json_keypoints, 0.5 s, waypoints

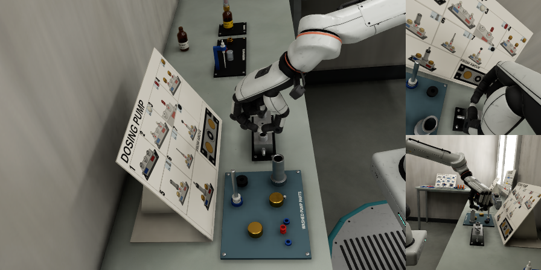R 510 -50 105, -2 0 -100, 87 -50 -1, 1, tips 24 49 154, 26 79 156, 9 64 89, -14 61 79, -31 60 72. Camera 636 726 793, 1 -76 -65, -99 10 -14
{"arm": {"points": [512.2, -49.6, 225.5, 501.4, -44.7, 105.6, 519.2, -55.0, 105.4], "thumb": [24.4, 49.4, 154.2], "index": [26.3, 78.8, 156.2], "middle": [9.5, 63.6, 88.8], "ring": [-14.2, 61.3, 79.4], "little": [-31.2, 59.7, 72.2]}}

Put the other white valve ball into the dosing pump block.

{"arm": {"points": [501.8, -83.1, 208.8, 492.0, -81.9, 88.8, 511.8, -85.0, 88.8], "thumb": [24.4, 53.4, 152.2], "index": [26.5, 75.1, 154.5], "middle": [9.4, 63.6, 88.7], "ring": [-14.4, 61.7, 79.1], "little": [-30.7, 59.7, 72.2]}}
